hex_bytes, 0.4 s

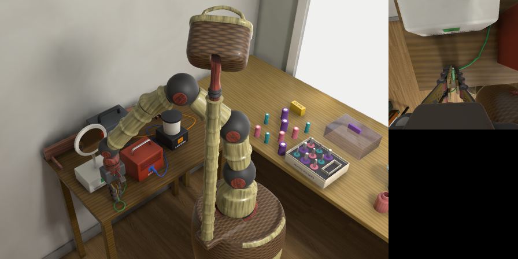R -305 1414 1211, 1 100 0, 77 0 63, 7. Base. Camera 2221, 1 65 76, 100 -2 0

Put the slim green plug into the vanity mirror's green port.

8507D07AF7FA80048CFFF800800800
